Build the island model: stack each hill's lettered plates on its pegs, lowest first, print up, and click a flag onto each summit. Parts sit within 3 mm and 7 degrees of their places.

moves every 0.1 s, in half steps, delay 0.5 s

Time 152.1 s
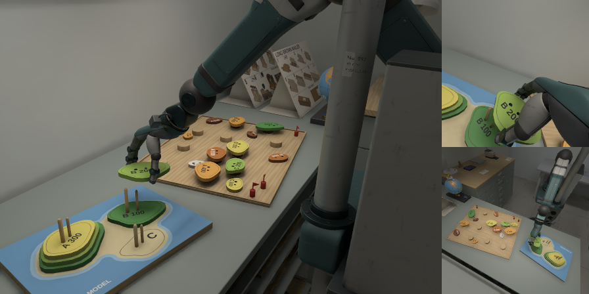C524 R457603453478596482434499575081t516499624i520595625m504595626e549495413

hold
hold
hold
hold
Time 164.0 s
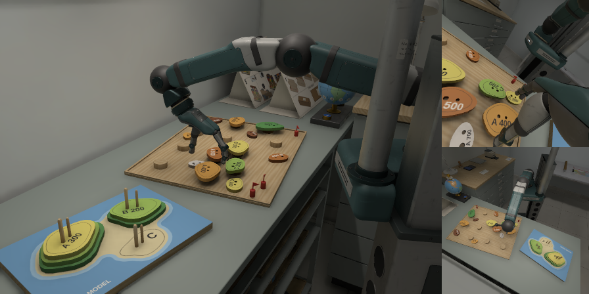C524 R495615500506599509588499452091t515497625i521602626m504602625e545538475

hold
hold
Rt500514500i500495499m500488500
hold
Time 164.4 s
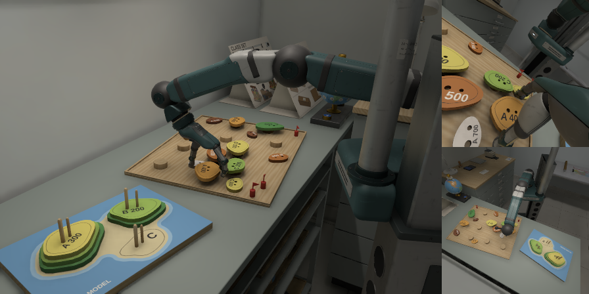C524 R495625500506599508588499452093t515492624i521598627m504603625e544545475

Rt500512500i500494499m500488500
Rt499501500i500493499m500493500
Rt499499500i500490499m500501500
Rt500511500i500499500m500499500
Rt501523500i500498501m500497500
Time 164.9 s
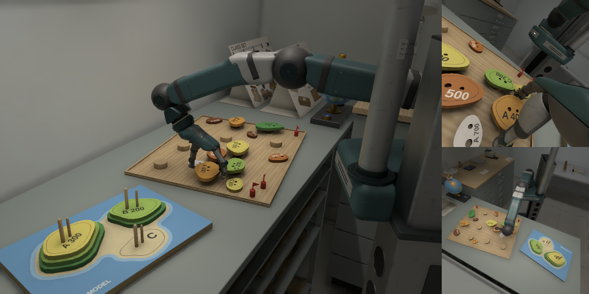C524 R495625500506599508588499452089t516495624i521597627m504600625e544546475

Rt502531498i500492501m500493499
Rt501525498i500487501m500491499
Rt501522498i500485500m500489499
Rt501521498
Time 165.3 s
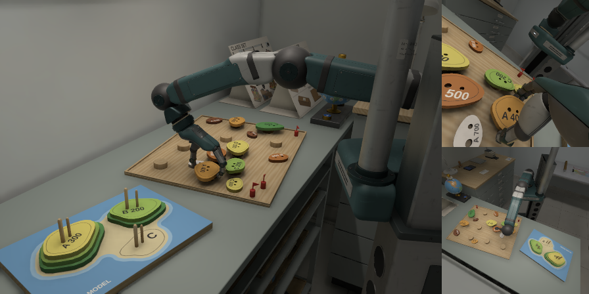C524 R495625500506599508588499452074t515500624i521588625m504591625e544546475

hold
hold
R500476498504504501500
R499454494509508502500
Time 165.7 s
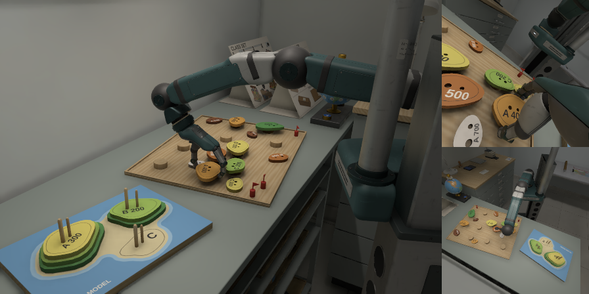C524 R495625500506599508588499452071t516507625i521593626m504594625e544546475

R492452485522520505500
R484468475533534511500
R476478469542548515500
R475482465545558518500
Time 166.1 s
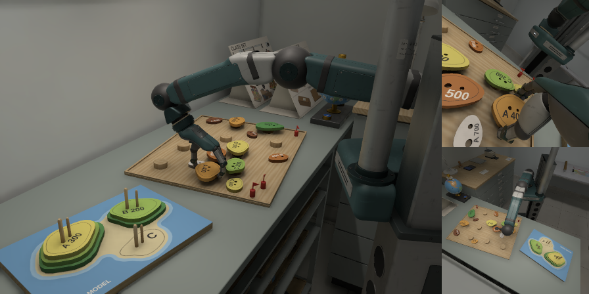C524 R495625500506599508588499452071t516506625i521591625m504593625e544546475

R473484465544564521500
R472484467538566524500
R472484469535568527500
R473484471529570528500
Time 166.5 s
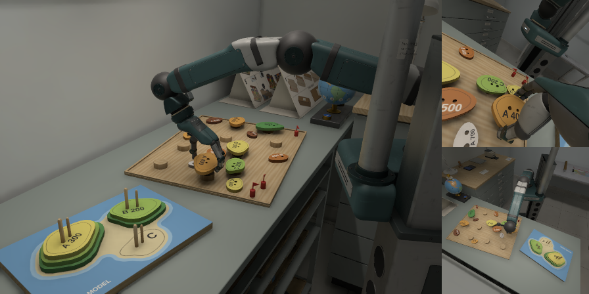C524 R493617498504598522580510441071t516506625i521591625m504593625e545535472

R473484473523572528500
R473484473519574528500
R473484473514574532500
R473482473510574533500
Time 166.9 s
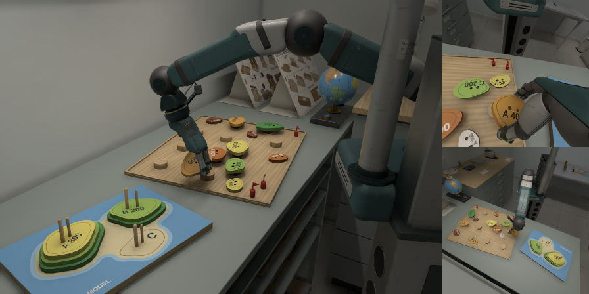C524 R487614491506587549546541421071t516506625i521591625m504593625e547524465

R474482475503574532500
R472484476499574533500
R474484475496574534500
R476480475492574535500
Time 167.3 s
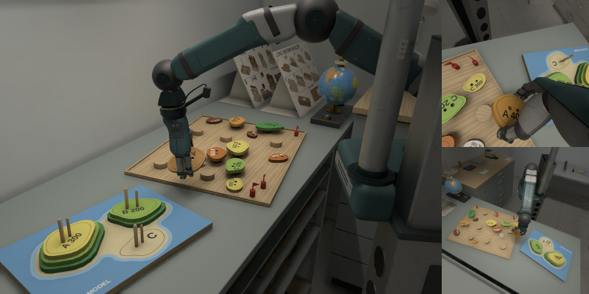C524 R482610485517580558494559420071t516506625i521591625m504593625e550516461

R476480475488572536500
R476482475482570537500
R478482476478570538500
R481482478474568539500
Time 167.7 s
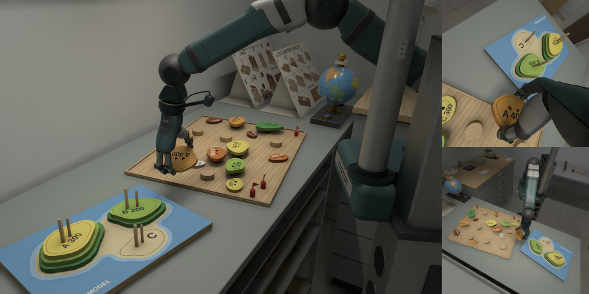C524 R477607480527583549442555439071t516506625i521591625m504593625e555509459

R481482478472564537500
R483486479471556533500
R488488482474544529500
R491492488481532523500
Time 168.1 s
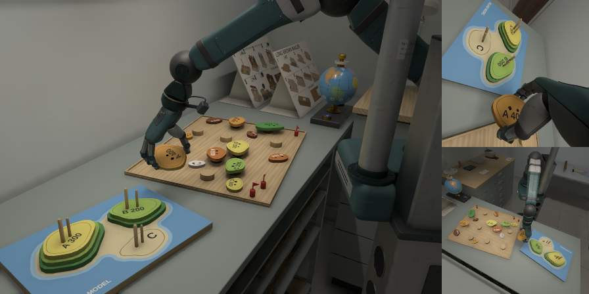C524 R471604474525593527409532475071t516506625i521591625m504593625e560502457

R494496493489518513500
R497498497t500523498i499487501m501490500
hold
hold
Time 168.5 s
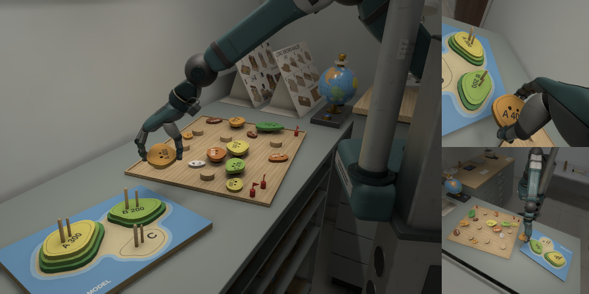C524 R467601469507600501401507515071t516506625i521591625m504593625e564497455

hold
B495500495
B487500487
B477500478
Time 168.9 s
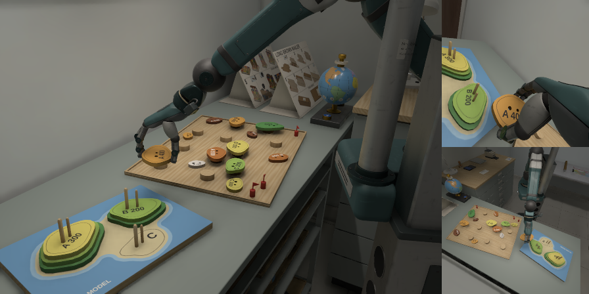C524 R465600467495599490405498530071t516506625i521591626m504593625e566496455

R501500498 B468501470
R502500501 B459501460
B451502452
R500498500 B444503446
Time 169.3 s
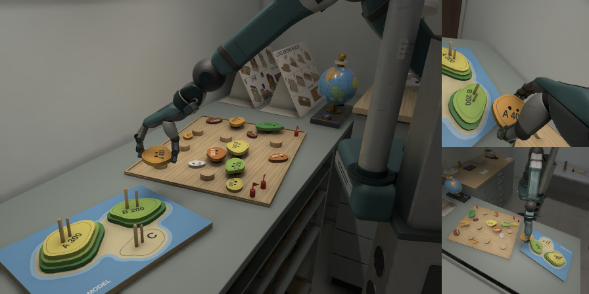C524 R465600467495599491405499530071t516506625i521592626m504593625e566496454

B438503440
B433504436
R500500500 B430504431
B427505428
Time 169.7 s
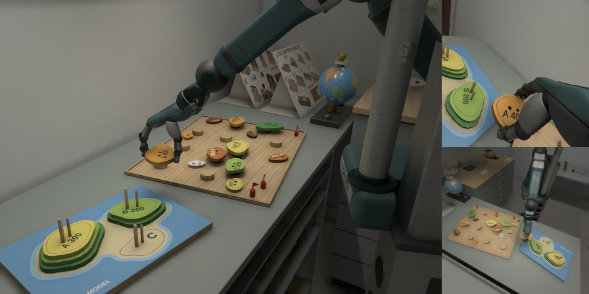C524 R467600468495599491408499538071t516506625i521592626m504593625e567496447

B426505428
B426505428
B428505431
B432504434
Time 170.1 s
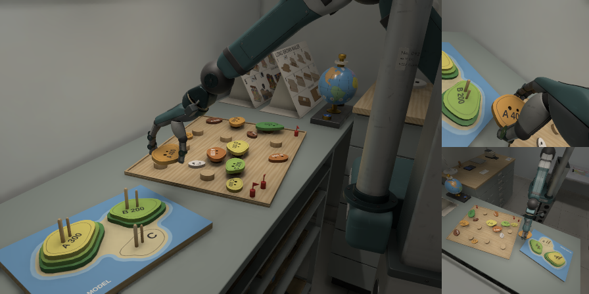C524 R471600469493599492415499553071t516506625i521592626m504593625e566496432

B436504438
B441504443
B447503448
R500500500 B455502458
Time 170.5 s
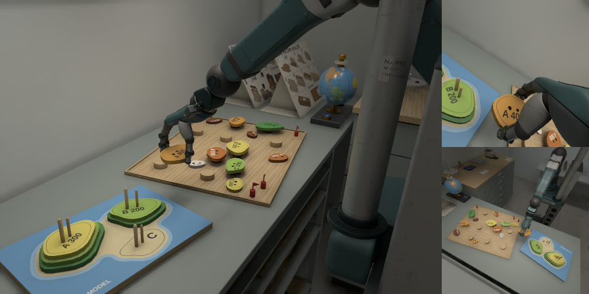C524 R477600470492599494428499569071t516506625i521592626m504593625e561496414

B464502466
B473501474
B483501483
R498500499 B492501493
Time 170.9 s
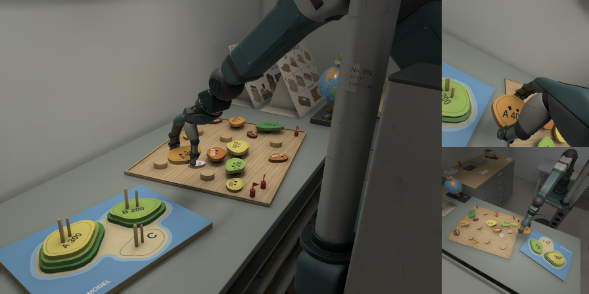C524 R481600469491599495442499581071t516506625i521592626m504593625e554496398

B492501506
B483501523
B470500543
R494498493 B461499562
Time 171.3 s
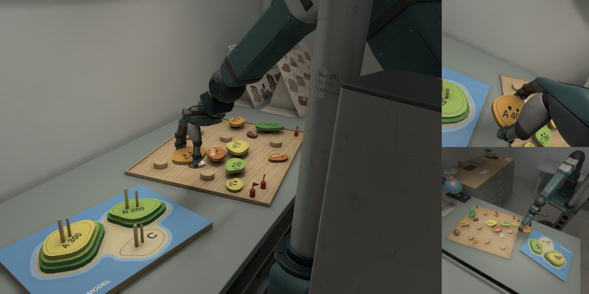C524 R483600468491599496451499587071t516506625i521592626m504593625e549496390

R497498497 B455498572
B456497572
R502498500500500500500 B460498565
B470498550
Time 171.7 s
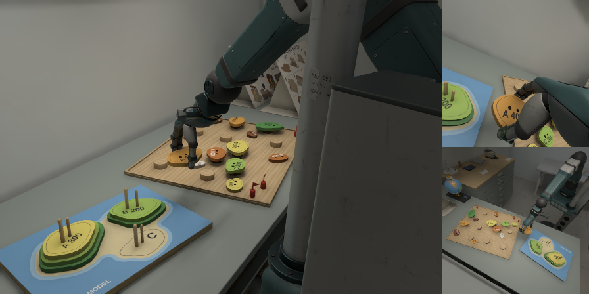C524 R479600465490599496450499587071t516506625i521592626m504593625e544496387

R505500503 B482499530
R503500503
R503500505
hold
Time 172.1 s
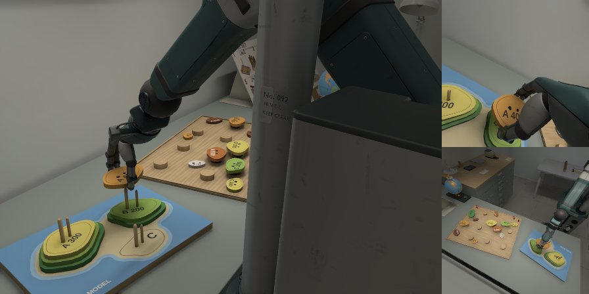C524 R445600434491599494436499577071t516506625i521592626m504593625e523496370

hold
hold
hold
hold
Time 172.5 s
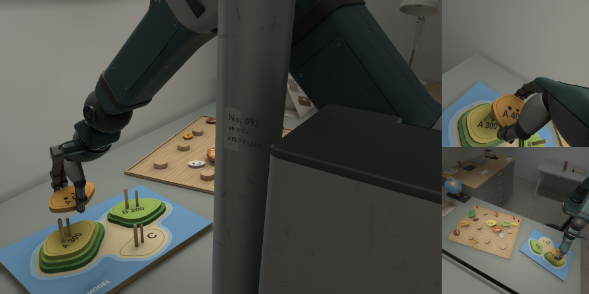C524 R429600416492599494429499570071t516506625i521592626m504593625e514496359

hold
hold
Rt502523498i499486500
hold
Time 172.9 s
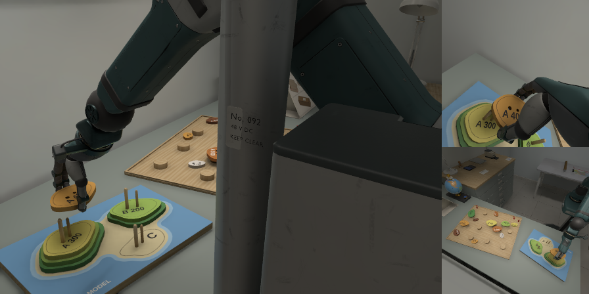C524 R430600417492599494429499570071t516506625i521592626m504593625e514496360

hold
hold
R491508478500496500500
R484516458500494500500
R485522460500494500500
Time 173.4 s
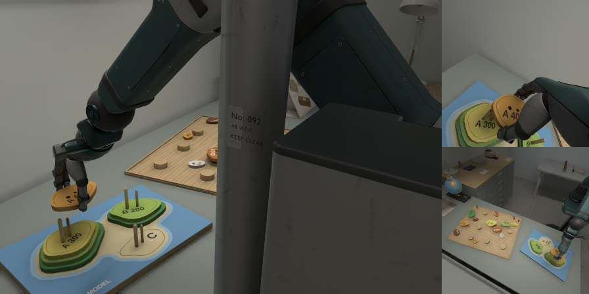C524 R430600417492599494429499570071t516506625i521592626m504593625e514496360

R491522478500496500500
R496522491t500523498
R499522496
R500514500
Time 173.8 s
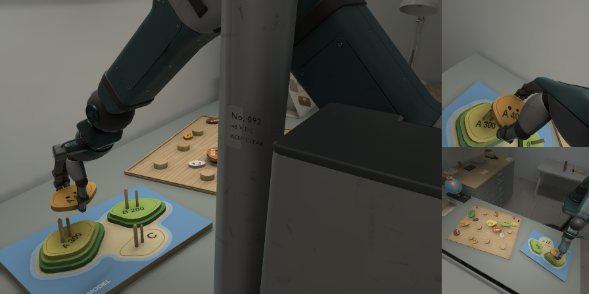C524 R430600416492599494428499570071t517506625i521591626m504593625e514496359

hold
hold
hold
R502508500
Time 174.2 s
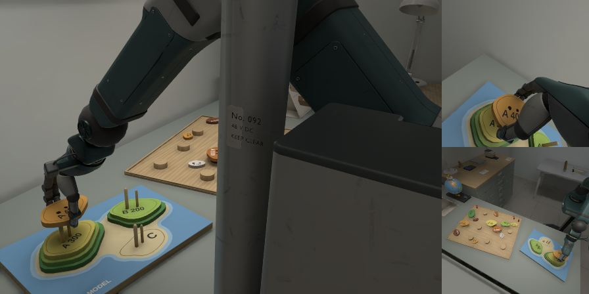C524 R427605410492599493426499567071t517506625i521591626m504593625e511497358

R500518500
R500528500
R500534500t499523498
R502540500
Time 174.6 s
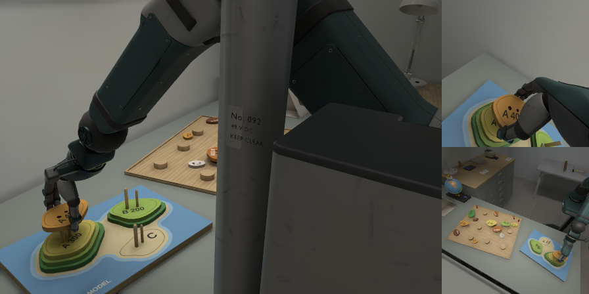C524 R427607410492599493426499567071t516506625i520591626m504593625e511498359

R502542500
R502528500
hold
hold
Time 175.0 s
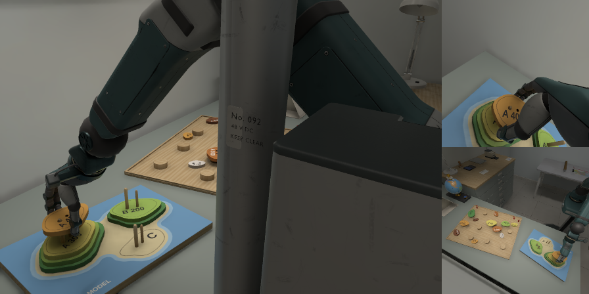C524 R427610410492599493426499567071t516506625i520591626m504593626e509499360

hold
R500500498t500517499i500489501m501493500
Rt500506500i500496500m500497500
Rt500499500i500501500m500501500
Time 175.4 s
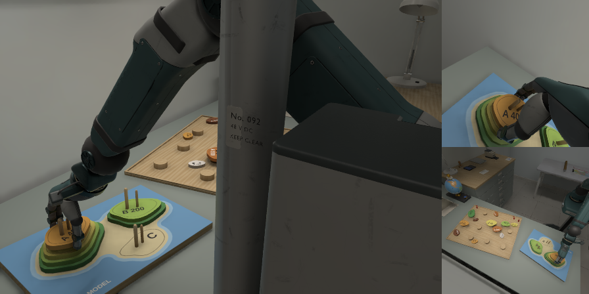C524 R427617410492599493426499567071t516506625i520592626m504593626e507503362

Rt500497500i500503500m500503500
Rt500495500i500505500m500505500
Rt500487500i500508500m500509500
Rt500490500m500506500
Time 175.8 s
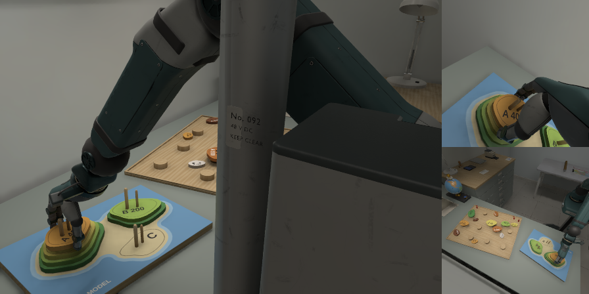C524 R427618410492599493426499567071t516506625i521592626m504593626e506503362

Ri500501500m500501500
R500494500
R500472500
R505446503
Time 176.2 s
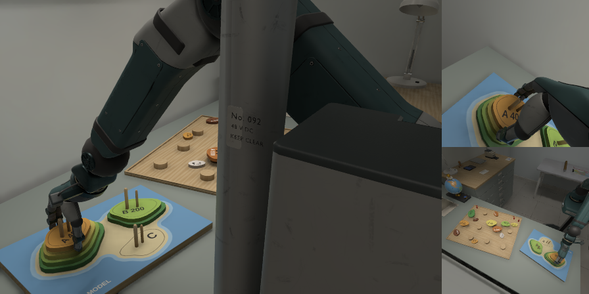C524 R427618410492599493426499567078t516503625i521595626m504596626e506503362

R521432510502504501500
R544434521505506505500
R574458534508512508500
R597480547510516510500
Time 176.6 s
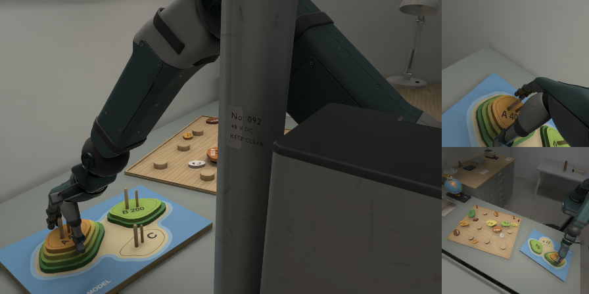C524 R427617410492599493426499567093t515493624i521600626m504601626e507503362

R612494556513518511500
R614498558515520511500
R616498557517520510500
R616498557516522509500
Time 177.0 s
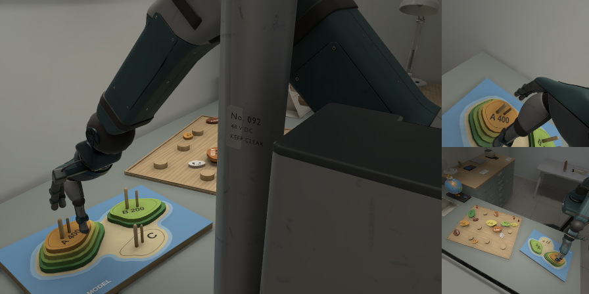C524 R431605412490599495428496569092t516493625i521600626m504600626e513496359

R611498554516520509500
R602498550514520507500
R584498542512516506500
R563498533509512502500
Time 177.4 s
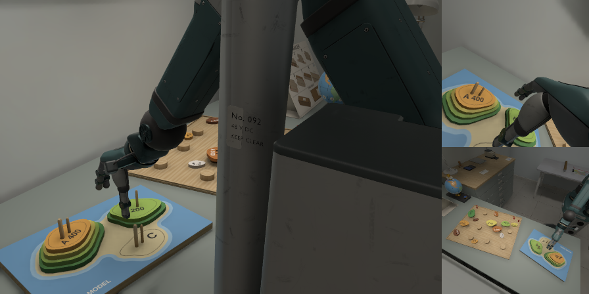C524 R451603423482598505437484576092t516493625i521600626m504600626e524490360

R535500519506506501500
hold
hold
hold
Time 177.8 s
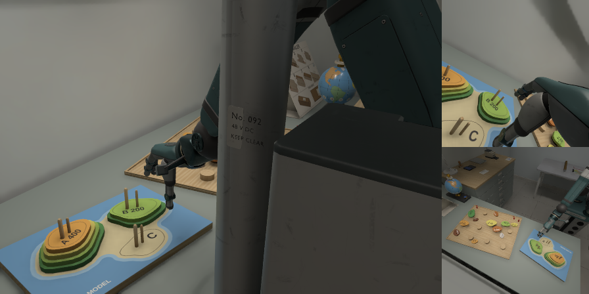C524 R473602434477596519450472582092t516493625i521600626m504600626e532487362

Rt504503501i501503499
Rt531522501i501510496m500509499
Rt554550488i503529485m500523497
Rt553575468i505537477m500540487
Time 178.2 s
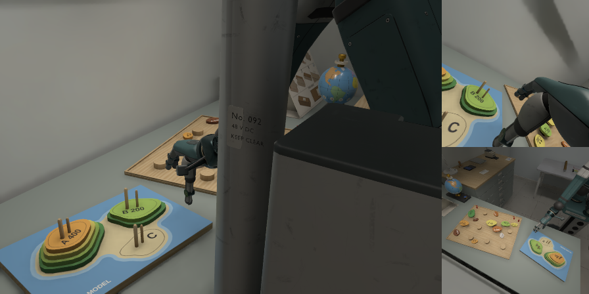C524 R481602439477594525456467583092t516493625i521600626m504600626e535487364

Rt520584453i505532476m501537483
Rt488567459m501524485
Rt479539475i501508491m501511491
Rt486514492i499503497m500503497
Rt496496505i493480516m499478513
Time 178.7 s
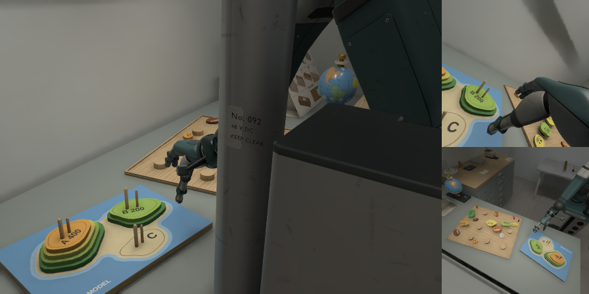C524 R481602439477594525456467583084t546512625i522611621m504610625e535487364

Rt494480513i490445531m499430515
Rt485465513i492418525m501403482
Rt472456504i497425509m502423455
Rt470460494i501455498m502464458
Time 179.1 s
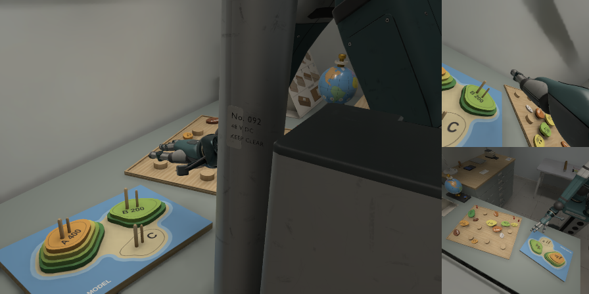C524 R481602439477594525456467583030t564600575i527642600m505647608e535487364

Rt479475494
Rt488486497i501494498
Rt496497497i500497499m501500494
Rt498498499 B502500500
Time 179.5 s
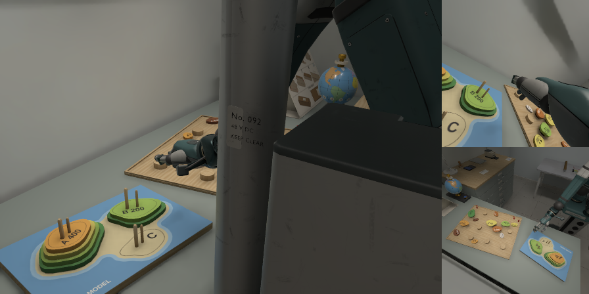C524 R481602439477594525456467583000t552585587i516594627m504580621e535487364

Rt498499498 B508500501
Rt498499498 B516500502
Ri500499500 B525500505
B534501509
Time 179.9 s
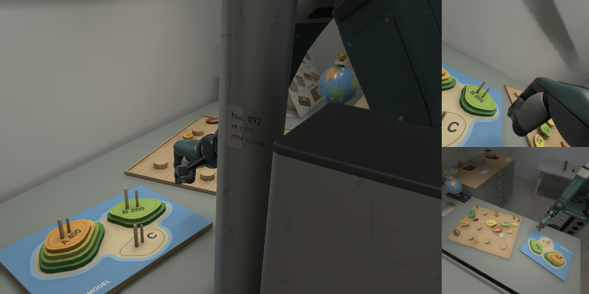C524 R481602439477594525456467583000t524546583i517550625m506544579e535487364

B542501511
B550501512
B556502510
B562502511
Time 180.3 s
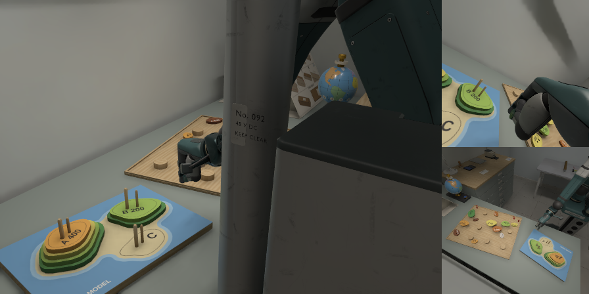C524 R484602442478594525456467584000t521544581i517549625m507544574e537487367

B567502509
B571502508
B573502507
B575502506
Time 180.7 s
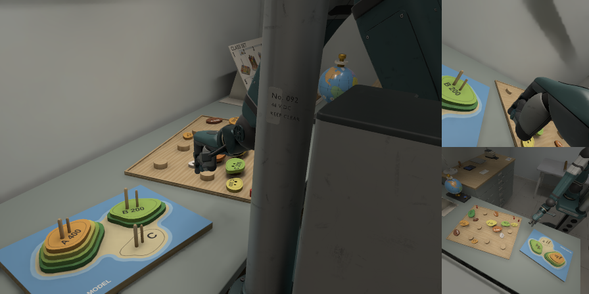C524 R492602455477594525456467584000t521544580i517547624m507544574e545487380

B576502505
B575502504
B573502502
B570501502
